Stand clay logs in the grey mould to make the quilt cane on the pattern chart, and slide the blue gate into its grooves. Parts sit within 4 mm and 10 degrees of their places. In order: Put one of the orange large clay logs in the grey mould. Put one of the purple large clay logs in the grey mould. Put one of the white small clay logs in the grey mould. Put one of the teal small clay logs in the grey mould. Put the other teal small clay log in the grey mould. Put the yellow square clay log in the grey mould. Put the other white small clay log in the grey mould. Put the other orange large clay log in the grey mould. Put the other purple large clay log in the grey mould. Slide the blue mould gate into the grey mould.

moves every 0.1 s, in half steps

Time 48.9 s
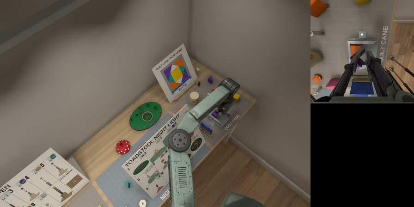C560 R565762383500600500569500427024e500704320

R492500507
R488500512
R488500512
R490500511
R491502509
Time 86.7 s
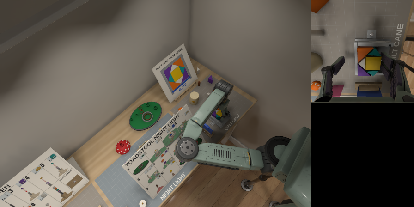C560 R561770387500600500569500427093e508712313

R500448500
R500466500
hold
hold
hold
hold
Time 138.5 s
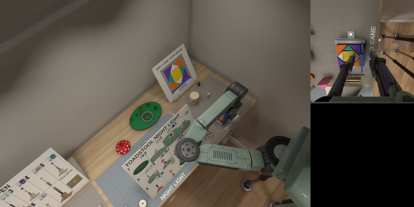C560 R572761376500600500569500427041e509709311

R500476500
R500464500
R500450500
R498438499
R500430500
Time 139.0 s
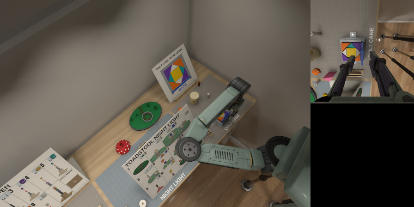C560 R572750376500600500569500427041e510704311

R500430500
R500440500
R500456500
R500472500
R500486500
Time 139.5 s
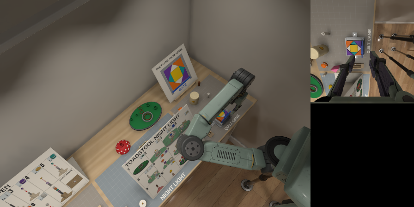C560 R572737375500600500569501427041e511697311

hold
hold
hold
hold
hold
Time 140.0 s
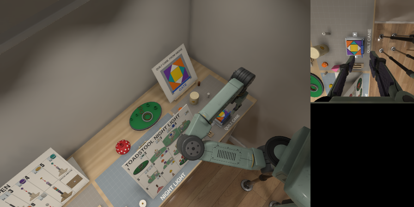C560 R572736375500600500569500427041e511696311

hold
hold
hold
hold
hold
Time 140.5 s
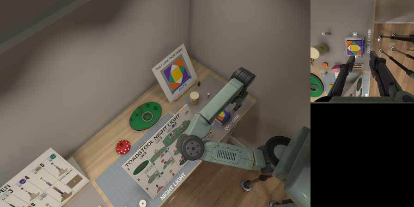C560 R572736375500600500569500427041e511696311

done
